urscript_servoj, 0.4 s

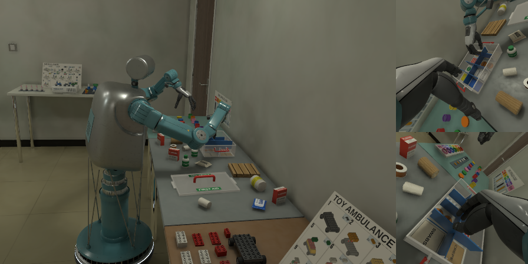R joints 74 17 -40 79 72 -89 -34, 584 -64 891, -1 -1 -100, 20 98 -1, 17, tips 15 31 125, 22 63 126, 4 62 125. L joints 85 46 -42 125 76 -95 33, 475 159 1018, 0 0 -100, -82 57 -1, 96, tips 15 12 123, 21 -106 124, 4 -106 125. Torso joints 200. Base. Camera -259 -1683 1482, 40 87 -30, 92 -40 7
servoj([1.2857, 0.2975, -0.7058, 1.3816, 1.2622, -1.5453, -0.5922]) # right
rq_move(211) # right
set_thumb([0.015, 0.031, 0.125]) # right
set_index([0.022, 0.063, 0.126]) # right
set_middle([0.004, 0.062, 0.125]) # right
servoj([1.4804, 0.8057, -0.7358, 2.1860, 1.3290, -1.6592, 0.5798]) # left
rq_move(0) # left
set_thumb([0.015, 0.012, 0.123]) # left
set_index([0.021, -0.106, 0.124]) # left
set_middle([0.004, -0.106, 0.125]) # left
set_torso([0.200])
set_base([0.000, 0.000, 0.0000])

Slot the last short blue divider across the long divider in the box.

servoj([1.2316, 0.3067, -0.7179, 1.3882, 1.2329, -1.4943, -0.6160]) # right
set_thumb([0.015, 0.031, 0.124]) # right
